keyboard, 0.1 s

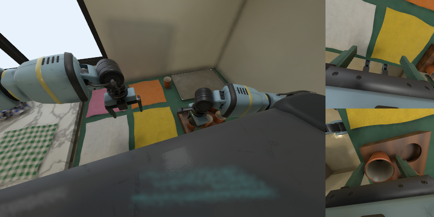R 165 538 282, 1 100 0, -26 0 97, 78. L -161 418 280, 0 100 0, 96 0 29, 110. Base. Camera 608, 0 81 58, 100 0 0

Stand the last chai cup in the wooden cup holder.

R> r4
